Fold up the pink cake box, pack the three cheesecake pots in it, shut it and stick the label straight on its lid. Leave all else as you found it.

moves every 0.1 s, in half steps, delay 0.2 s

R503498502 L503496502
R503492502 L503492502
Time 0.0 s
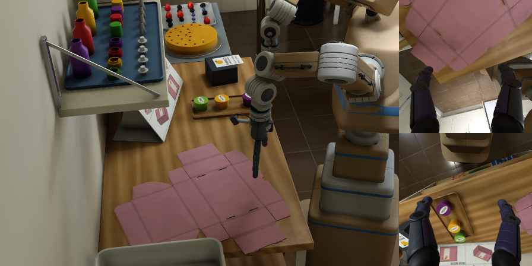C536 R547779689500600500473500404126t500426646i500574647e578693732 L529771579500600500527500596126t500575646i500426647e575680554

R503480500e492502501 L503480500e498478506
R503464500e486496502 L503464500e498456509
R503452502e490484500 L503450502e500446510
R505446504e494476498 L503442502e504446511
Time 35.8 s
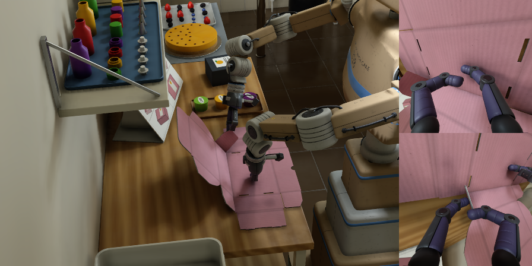C536 R510799646482584449518452414000t500500647i500511608e561735719 L525809605497590543505543410000t500499646i500488608e562718540

R494520431
R485522445
R483520466 Lt500517507
R487514483
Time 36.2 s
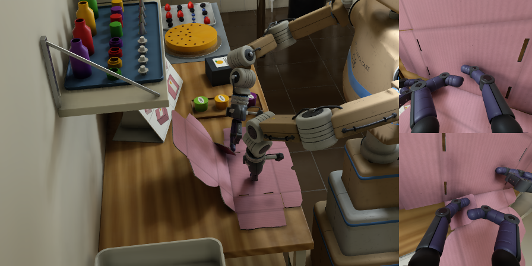C536 R511802631482584449517452414000t500500646i500511608e559738708 L525809605497590543505543410000t500499646i500488608e562718540

hold
R506494504
R515484515t500499500 Lt500518507
R523476536
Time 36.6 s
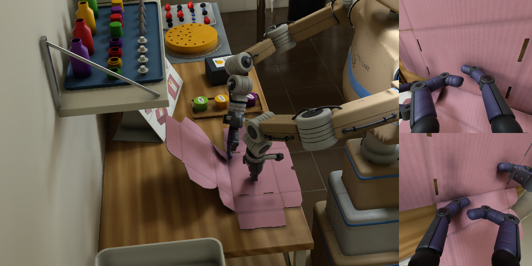C536 R509805627482584449517452414000t500501646i500511608e558738702 L525809605497590543505543410000t500499646i500488608e562718540

R527472560
R530474573t500499501
R534478573t500500501 Lt500519507
R552482550
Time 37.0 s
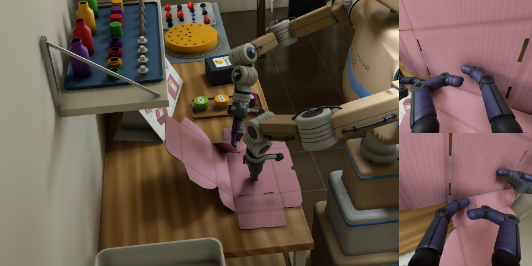C536 R513800637481584449517452414000t500500646i500511608e560738711 L525809605497590543505543410000t500499646i500488608e562718540

R579482519498502498500e530502551
R593490494498510496500
R592498484499522492500
R580506481497528490500
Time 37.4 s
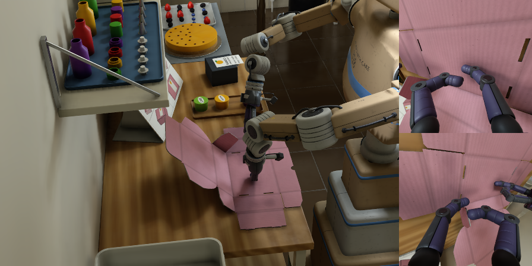C536 R527796645481584449515451414000t500500647i500511608e567738726 L525809605497590543505543410000t500500646i500488608e562718540

R568510480497532492500
R562512479497534492500
R562512479497534490500 Lt500519506
R562512479497534490500
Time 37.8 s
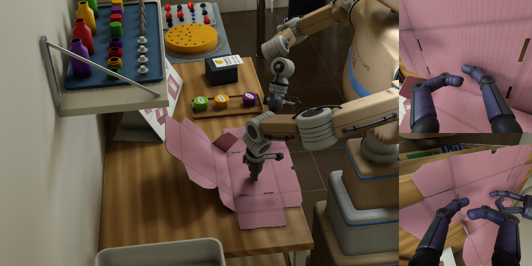C536 R543798641475584453493449414000t500500647i500511608e572744727 L525809605497590543505543410000t500500646i500488608e562718540

R562512479497534490500e493516467
R560518477497530492500e489514463 Lt500518507
R554534474499524494500e507530462
R545546470499518494500e530542474
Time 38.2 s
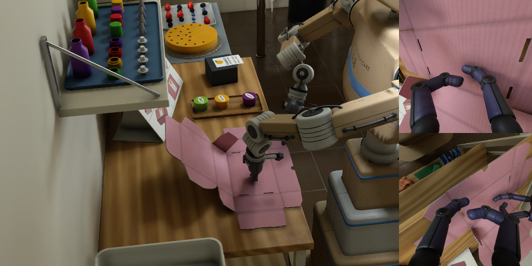C536 R556801637469585457468448421000t500500647i500511608e573749721 L525809605497590543505543410000t500501645i500488608e562718541

R522550472e538534499
R500542480e527520508
R477522490
R472500494 Lt500517508
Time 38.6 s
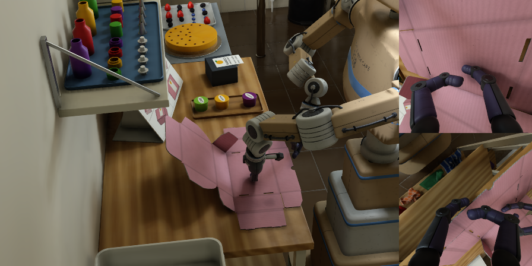C536 R564812631468586460458449425000t500500647i500511608e578756716 L525809605497590543505543410000t500501645i500488608e562718541

R482476497
R486456497
R478442498t500501499e452470468
R464440499t500503498e434448472 Lt500518507
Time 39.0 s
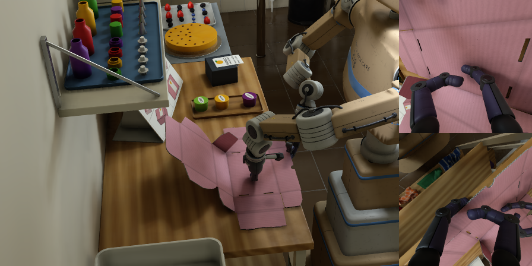C536 R559811630468586459458449425000t500498647i500511608e577756715 L525809605497590543505543410000t500500646i500488608e562718541

R448442498t500506497e429430480
R436458495e442428493
R426476494t500508496e459440505
R430494496t500507497e481466506
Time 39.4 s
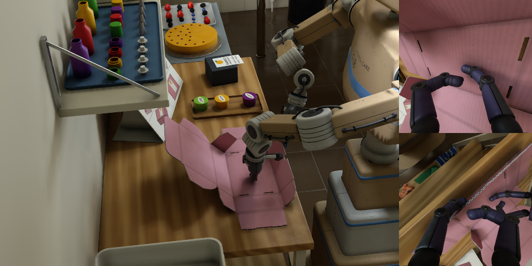C536 R551799630468585459458449425000t500495648i500511608e566747711 L525809605497590543505543410000t500499646i500488608e562718541

R442504497t500507497 Lt500519506
R472502500
R508494503
R541490511
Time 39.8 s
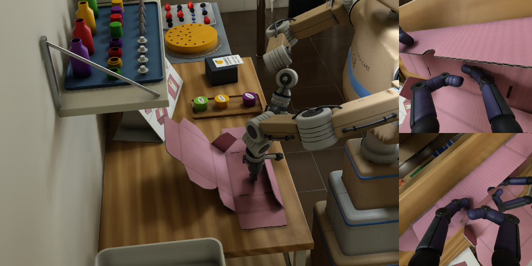C536 R538799629468586460458449425000t500502645i500511608e560739711 L525809605497590543505543410000t500499646i500488608e562718541

R564496525t500501500
R563506535502494502500t500499501
R541510540502482502500t500498501
R520512544502470504500t500497501
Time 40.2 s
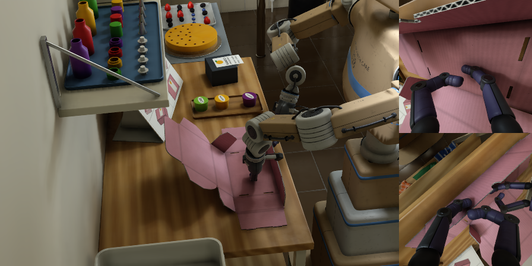C536 R548798633468585459459449425000t500504644i500511608e562740714 L525809605497590543505543410000t500500646i500488608e562718541

R507510541500464504500t500497501 Lt500518507
R501508540500464504500
R501506540501464506500t500498501
R499508542502462504500
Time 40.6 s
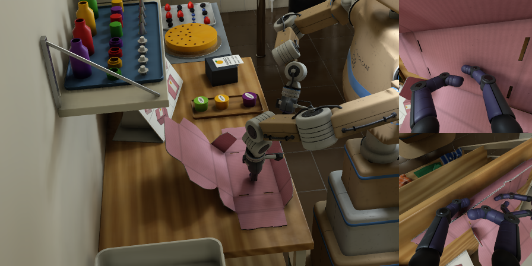C536 R551801642475585454478449417000t500501645i500511608e570740727 L525809605497590543505543410000t500500646i500488608e562718541

R494510546502462500500
R490510545502468498500
R486508543502474496500
R490504529502482496500
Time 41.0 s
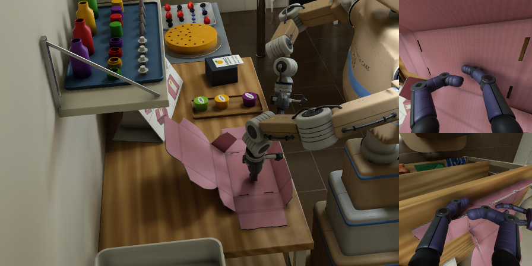C536 R551804652487585450502450414000t500500646i500511608e575736738 L525809605497590543505543410000t500500646i500488608e562718541

R497498512
hold
R502498498
hold
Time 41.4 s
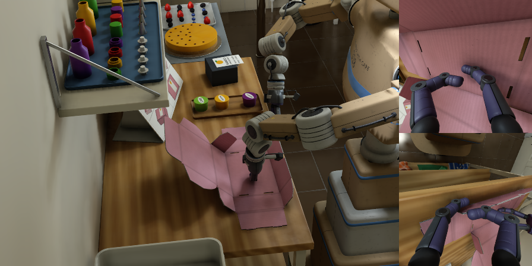C536 R549805657494586449511450414000t500500646i500511608e576733740 L525809605497590543505543410000t500500646i500488608e562718541

Lt500517507
hold
R500500496
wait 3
R488494501500498500500
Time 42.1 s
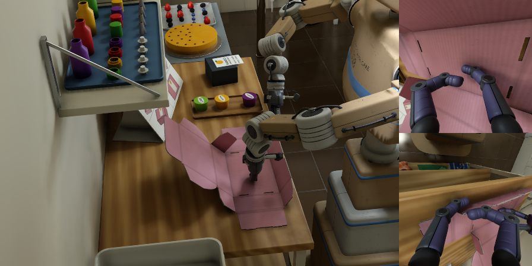C536 R549805657494586450510450414000t500500646i500511608e576733740 L525809605497590543505543410000t500500646i500488608e562718541

R472488502500496500500
R455480490
R442474473
R444476453
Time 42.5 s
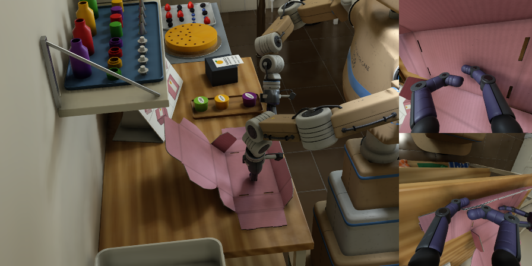C536 R544804657495586449512450414000t500500646i500511608e574733739 L525809605497590543505543410000t500500646i500488608e562718541

R453482438t500501500
R472490425
R492500421
R512512427
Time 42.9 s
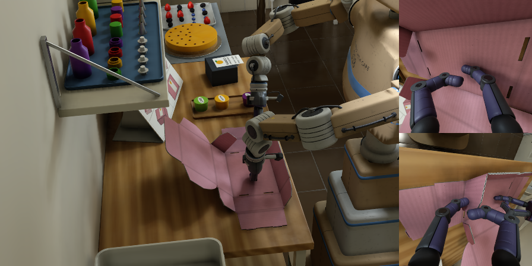C536 R533800646495586449512450414000t500499646i500511608e565732729 L525809605497590543505543410000t500500646i500488608e562718541

R529520438
R532520456
R528516474
R519508488t500500499
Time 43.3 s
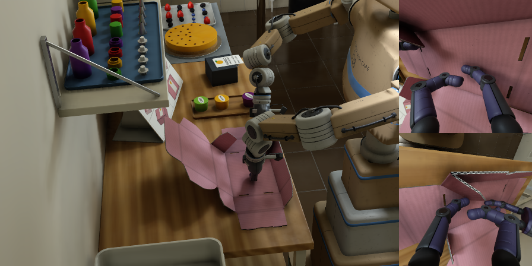C536 R536803632495586449512450414000t500500646i500511608e561736717 L525809605497590543505543410000t500500646i500488608e562718541

R506500497
R489492509
R474484522
R466476547
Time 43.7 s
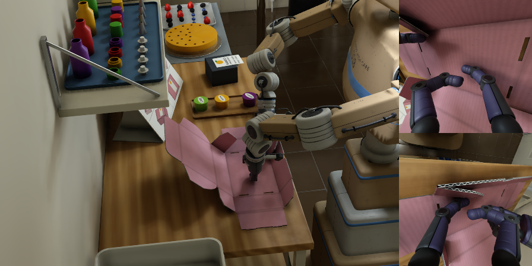C536 R538805630495586449512450414000t500500645i500511608e561738715 L525809605497590543505543410000t500500646i500488608e562718541

R466474573t500500501
R472480592502500500500
R478488600506500499500
R473496602508500497500
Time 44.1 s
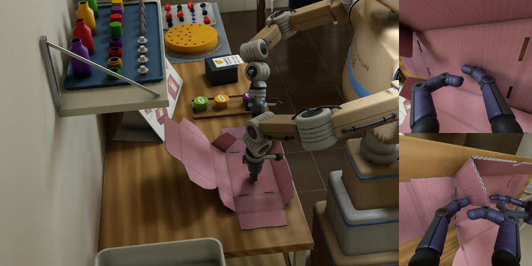C536 R531801642495586450512450414000t500500646i500511608e562734721 L525809605497590543505543410000t500500646i500488608e562718541

R466500600510500495500
R464504597511500491500
R469508588509500489500
R479508564505500490500
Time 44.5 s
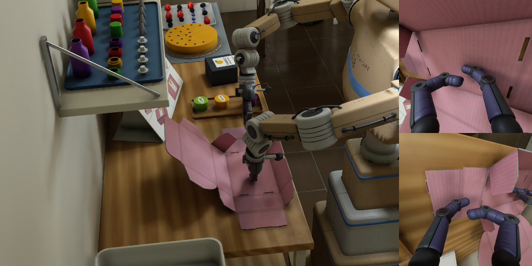C536 R524801665497589455510455411000t500500646i500511608e565728731 L525809605497590543505543410000t500500646i500488608e562718540

R486508545504500494500
R492514525
R499524512
R502528502
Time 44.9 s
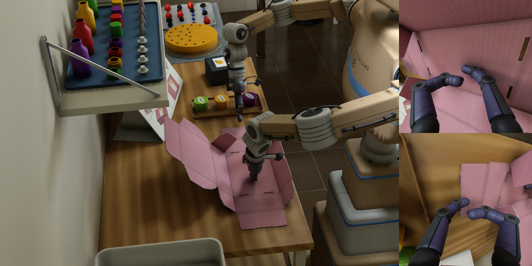C536 R519803679503590457508457410000t500500646i500511608e563724731 L525809605497590543505543410000t500500646i500488608e562718540

R502524498500502500500
R503512492
R503502484
R503498482
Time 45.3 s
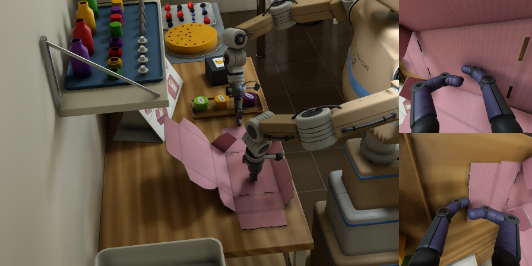C536 R519809679503590458507457410000t500500646i500511608e563727729 L525809605497590543505543410000t500500646i500488608e562718540

R503498482
hold
R503500486 Lt500517507
Rt500503499
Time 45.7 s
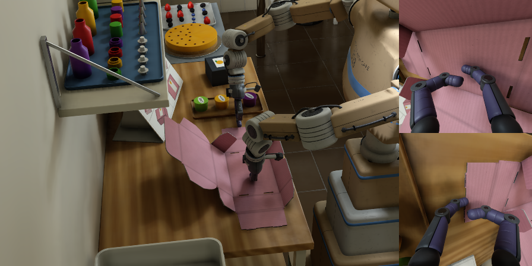C536 R519809678503591458507458409000t500498647i500511608e563727728 L525809605497590543505543410000t500500646i500488608e562718540

Rt500504498
hold
Rt500505498
Rt500506498
R503492486500498500500
R503484486502498500500t500507498
R505478488502500500500
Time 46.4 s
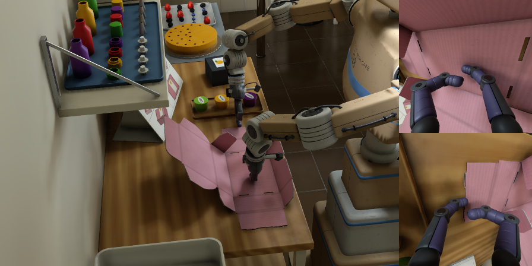C536 R519809678503591458507458409000t500497647i500511608e563727728 L525809605497590543505543410000t500500646i500488608e562718540

R505474488502500500500t500510496
R503472484506500500500t500511495e490478495 Lt500517507
R504468478512500501500t500512494e483474487
R504464470522498502500e472464470
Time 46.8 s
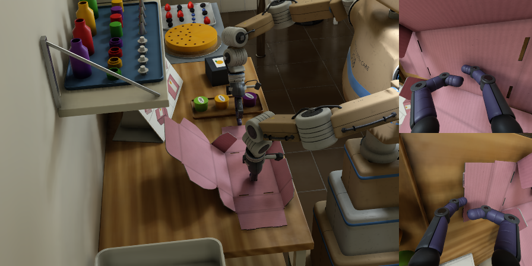C536 R519805677503592462507462408000t500496649i500511608e561724728 L525809605497590543505543410000t500500646i500488608e562718540

R505464464530498502500t500513493e462454451 Lt500516507
R505470462532500503500t500513493e461454439
R504474474532500503500t500499500e467458437
R502478498518500501500t500493504e481464466
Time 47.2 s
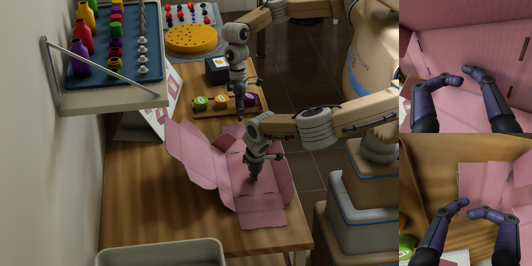C536 R520799673502597476508476403000t500504644i500511608e557717723 L525809605497590543505543410000t500500646i500488608e562718540

R501482518502500500500e501470508
R500482524482500499500t500496502e516480544
R503480516466500497500t500498501 Lt500517507
R503482510462500497500 Lt500518507
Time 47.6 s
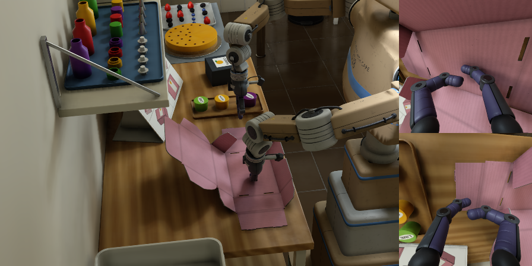C536 R520795672500599489508489401000t500502645i500511608e553709717 L525809605497590543505543410000t500499646i500488608e562718540

R502486504468500497500
R500490502482500499500
hold
R502498498498500500500
